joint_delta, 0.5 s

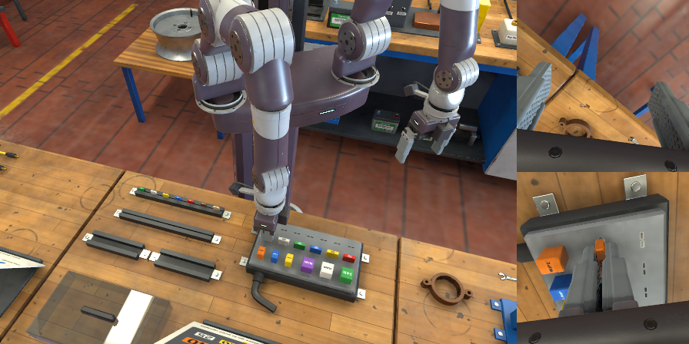R joints -7 32 36 109 1 3 -51, 352 -151 73, 0 0 -100, -83 55 0, 8. L joints 14 5 28 124 0 23 -14, 318 253 216, 0 0 -100, 0 100 0, 94. Torso joints 828. Base. Camera 816 -319 855, -64 20 -74, 29 96 0

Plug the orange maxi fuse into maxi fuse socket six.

R501519510484511488488492 L499500499499500502501500 B500500500
